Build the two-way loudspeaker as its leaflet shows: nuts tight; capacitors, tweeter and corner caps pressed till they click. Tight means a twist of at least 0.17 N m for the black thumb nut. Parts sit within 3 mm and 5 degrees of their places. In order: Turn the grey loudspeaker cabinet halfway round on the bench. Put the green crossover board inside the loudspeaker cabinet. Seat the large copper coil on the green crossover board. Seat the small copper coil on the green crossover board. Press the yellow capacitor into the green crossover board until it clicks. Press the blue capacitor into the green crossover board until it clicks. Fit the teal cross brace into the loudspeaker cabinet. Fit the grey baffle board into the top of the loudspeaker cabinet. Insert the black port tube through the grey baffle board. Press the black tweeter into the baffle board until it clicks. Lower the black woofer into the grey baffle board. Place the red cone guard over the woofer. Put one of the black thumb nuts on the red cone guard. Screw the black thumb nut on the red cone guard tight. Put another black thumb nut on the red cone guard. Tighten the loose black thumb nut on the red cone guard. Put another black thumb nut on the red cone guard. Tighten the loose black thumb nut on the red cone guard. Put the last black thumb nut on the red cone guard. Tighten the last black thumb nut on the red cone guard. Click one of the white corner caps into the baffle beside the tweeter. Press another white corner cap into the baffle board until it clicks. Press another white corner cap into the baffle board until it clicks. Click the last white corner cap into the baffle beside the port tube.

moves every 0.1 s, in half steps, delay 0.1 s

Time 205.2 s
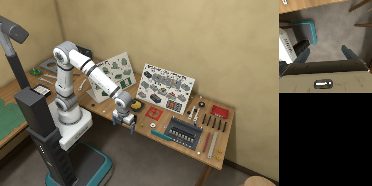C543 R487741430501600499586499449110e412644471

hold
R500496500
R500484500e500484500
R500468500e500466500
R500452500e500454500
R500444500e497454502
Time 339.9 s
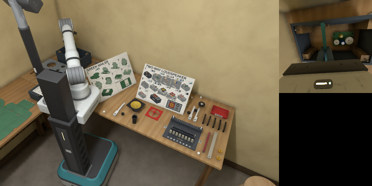C543 R341771685489598517587518454008e374667599

R500506497500498510500
R502508499494500512500
R500512500490500510500
R500516500490500507500
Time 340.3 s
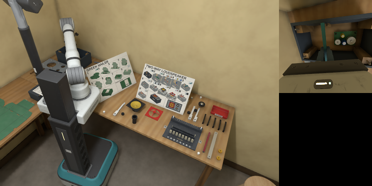C543 R341773685481597515586524455008e376669601

R500516503
R501518502498500501500
R501514502
R500510500
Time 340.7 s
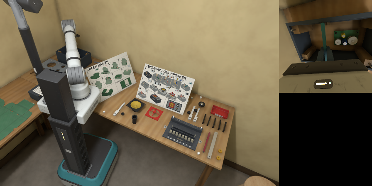C543 R341777685479597512586524454008e377672602

R500506500
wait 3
R500506500
hold
hold
R500504500
R500502500
R502502499
R503502498
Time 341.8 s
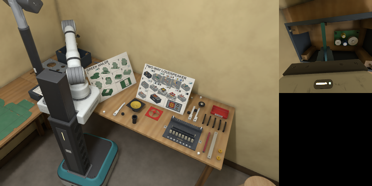C543 R342777685479597512585524454008e377672602

R505502496
R505502496
hold
R502502499499500498500
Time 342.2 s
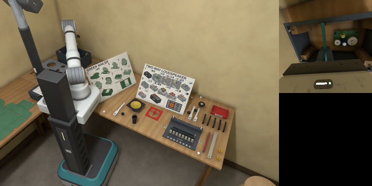C543 R342777685479597512585524454008e377671602

R500504500495500494500
R498506501493500488500
R498510501490500480500
R497510502489500478500
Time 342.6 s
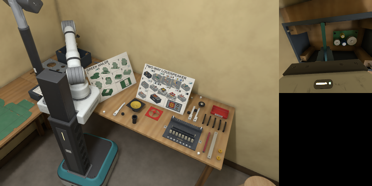C543 R342778685484598509587518453008e374676603

R497514502489500478500
R498518501490500480500
R498518501493500488500
R497518500
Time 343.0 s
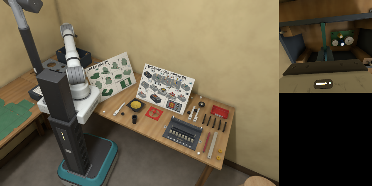C543 R341781686499600501588501452008e370685605

R499514498
R500510500
hold
R500502500
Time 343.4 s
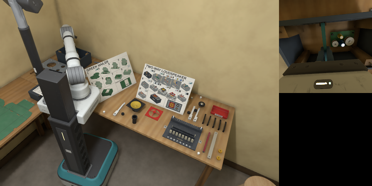C543 R341784686500600500588500452008e370687606

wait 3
R500502500500500500540
R500502500500500500540
R500502500500500500540
R500502500500500500540
R500502500500500500540
R500502500500500500540
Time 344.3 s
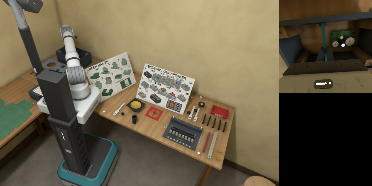C543 R341784686500600500588500452017e370687606

R500500500500500500540
R500498500500500500540
R500498500500500500540
hold
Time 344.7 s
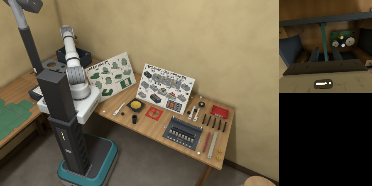C543 R341784686500600500588500452053e370687606

hold
hold
hold
hold
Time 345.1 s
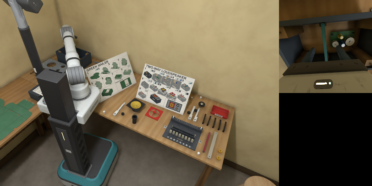C543 R341784686500600500588500452075e370687606

R500496500
R500488500
R500476500
R499466498
R494452495500498500500
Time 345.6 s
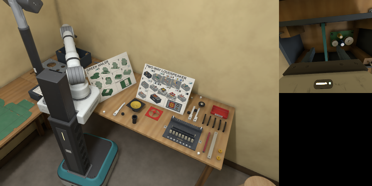C543 R341780686500600500588500452075e370685605

R486440488500496500500
R469438471500494500500
R447448452500488500500
R428468436500484500500
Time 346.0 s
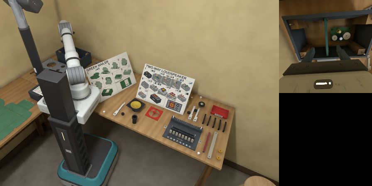C543 R335769680500600500590501457075e368675600

R421490429500480500500
R424516430499478498500
R432540434500478500500
R443560445500480500500
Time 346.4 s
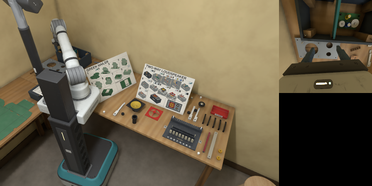C543 R320771666500600501596500471075e359669594

R458564459500484500500
R471556474500488500500
R484540485498492501500
R492522493
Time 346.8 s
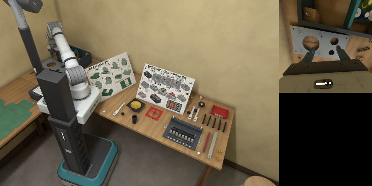C543 R313782660500600500598500480075e354673593

R498508497
hold
hold
hold
hold
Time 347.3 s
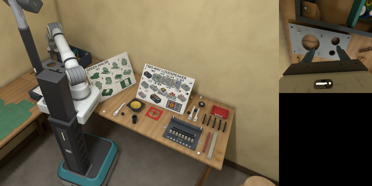C543 R312783659500600500598500480075e354674593

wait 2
R500508500
R500520500
R498540501502498499500
R500552503
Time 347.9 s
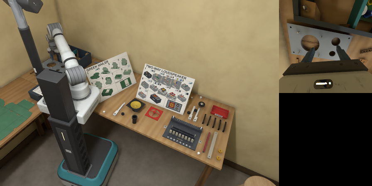C543 R312787659500600500598500480075e353677594

R500556500
R502548499
R500540500
R500534500
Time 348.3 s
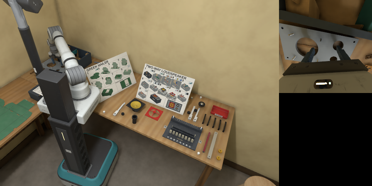C543 R312798659500600501598500481075e352684596

R500528500
R502522499
R500512500
hold
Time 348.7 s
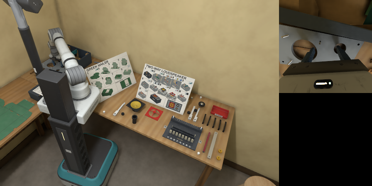C543 R312802659500600501598500481075e351687597

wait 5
R500500500500500500460
R500500500500500500460
R500500500500500500460
R500500500500500500460
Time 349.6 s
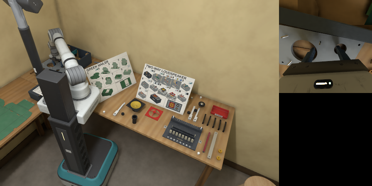C543 R312802660500600501598500481064e351687597

R500498500500500500460
R500500500500498500490
R500494500500498500490
R500484497500500500490
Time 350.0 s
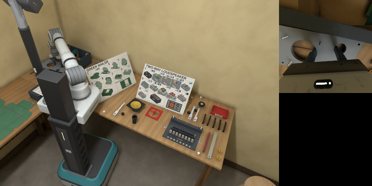C543 R312802660500600501598500481059e351687597

R500464500
R500442500
R500418500498498501500
R500398500498496501500
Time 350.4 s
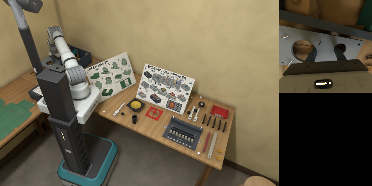C543 R312792659500600500598500482059e353680595

R503388500500490500500
R507392502500480500500
R511410505500470500500
R513434508498464501500
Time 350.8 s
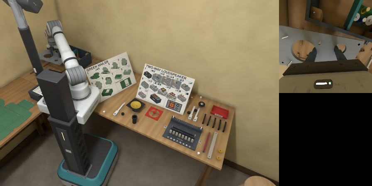C543 R314771660500600501600500495059e356667590

R513454508498460501500
R513468508500460500500
R512476506500460500500
R514484505500460500500
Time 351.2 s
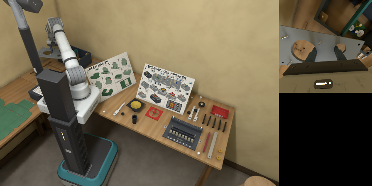C543 R316763661500600500597499524059e358664590

R513488508500460500500
R513490508500460500500
R513490508498460501500
R513492508500460503500
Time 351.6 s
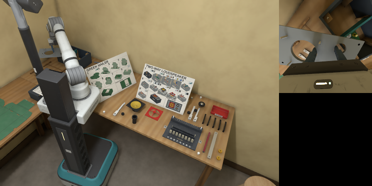C543 R319762663500600500586499551059e360663590

R513494508501462502500
R513496508500460500500
R513496508500460500500
R513498508500460500500
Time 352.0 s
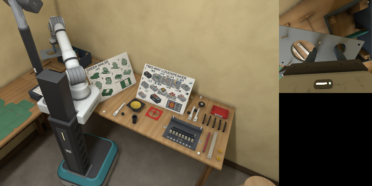C543 R322761665500600501568500574059e362662591

R513500508500460500500
R512502509500460500500
R513502511498460501500
R513502511498460501500
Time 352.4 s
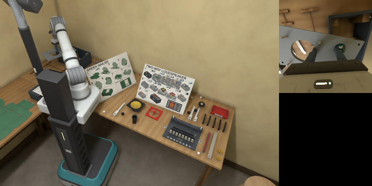C543 R324762667500600501544500590059e363663592

R513504508500460500500
R512506506500460500500
R512504509500460500500
R513504511500460500500
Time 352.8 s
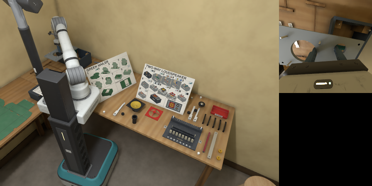C543 R327763669500600501516500599059e364664593

R512504509499460498500
R512504509500462500500
R512502509500460500500
R513502508500460500500
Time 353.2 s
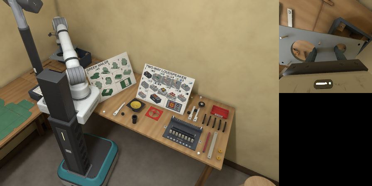C543 R329764671500600501487499599059e365666595

R510502507500460500500
R510504507500460500500
R510504507500460500500
R510502507499460498500
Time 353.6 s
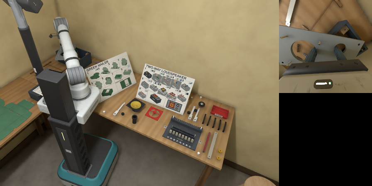C543 R331765673500600501459499591059e366667596

R510502507499460498500
R510500507500460500500
R509500506500460500500
R509498506500460500500
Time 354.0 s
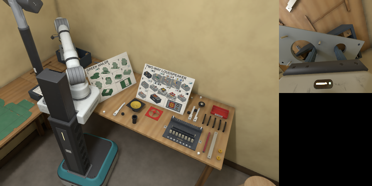C543 R333766674500600500434500575059e367668597

R508500507500460500500
R508500507500460500500
R509500506500460500500
R509500506500460500500
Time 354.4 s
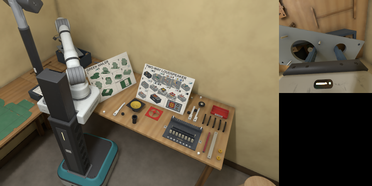C543 R335766676500600500415500553059e368669598

R509500506500462500500
R508500507500462500500
R506498505500466500500
R505498504502474499500
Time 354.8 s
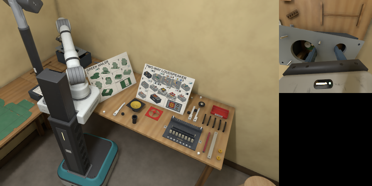C543 R337766677500600500404500528059e369670598

R503498500502486499500
R502498499500494500500
hold
hold
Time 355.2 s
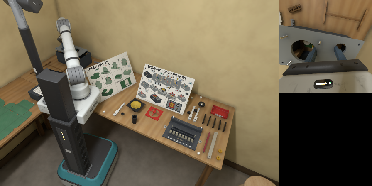C543 R337766677499600500402499521059e369670598

R500498500
hold
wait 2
R502502509
R505504516
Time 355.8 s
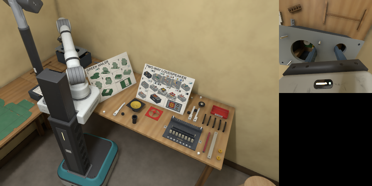C543 R337767678500600500402499521059e369670599

R507512527
R507514527
R504522519
R502524509502502499500
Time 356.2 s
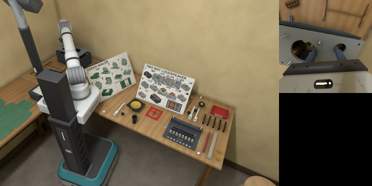C543 R338770683500600500402500521059e369677602

R501522502
R502518499
hold
R500506500
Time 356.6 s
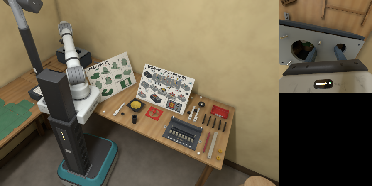C543 R338774683500600501403500522059e369679603

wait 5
R500496500
hold
hold
R500504500
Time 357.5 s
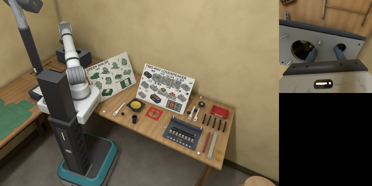C543 R338774683500600501403500522059e369679603

R500510500
R500518500
R500516500
R500510500
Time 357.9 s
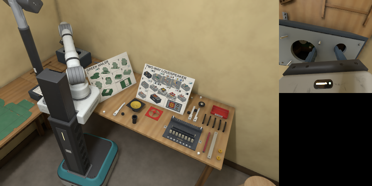C543 R338777683500600501403500522059e369681603

hold
hold
hold
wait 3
R500502500499500498513
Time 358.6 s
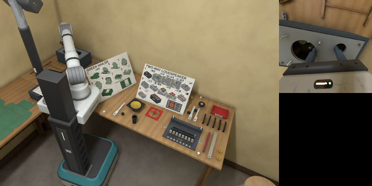C543 R338778683500600501403499522059e369681604

hold
hold
hold
R500494497
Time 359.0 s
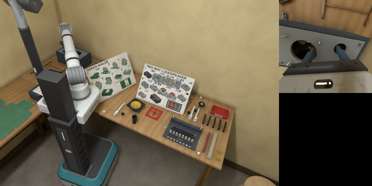C543 R338778683500600500403500522072e369682604

R500486500
R500476500
R500468500
R502454496
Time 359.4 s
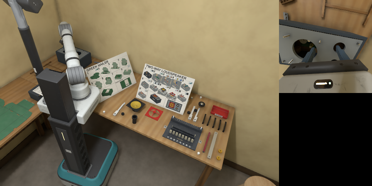C543 R338774683500600500403500522072e369680603

R507438492500502500500
R522430476498510501500
R541426455497520502500
R559434435496526501500
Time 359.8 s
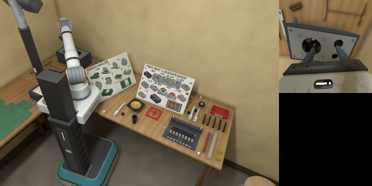C543 R343761679499600499404500529072e372667598

R568444423494530502500
R573456417494532502500
R576462417494534502500
R576468414494536502500
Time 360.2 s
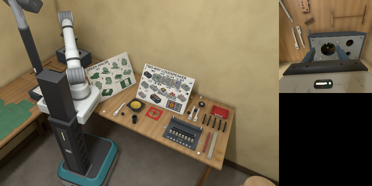C543 R357751662497600496413499550072e382647587

R576472414494536502500
R577474416495536504500
R577474416495534504500
R576474414495534504500
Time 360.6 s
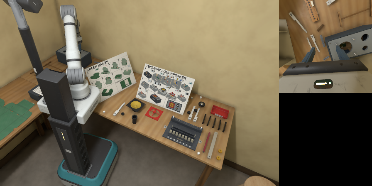C543 R373745645493600495429499570072e391633574

R575474416495536504500
R576474417495536504500
R577474416495536504500
R577474416496534505500
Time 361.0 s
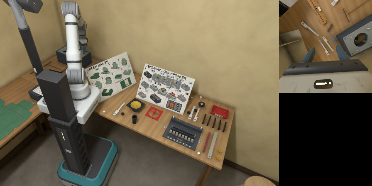C543 R389740628489599494449499586072e400624559

R576474417496534505500
R576474417496536505500
R576474417496536505500
R576474417496536505500
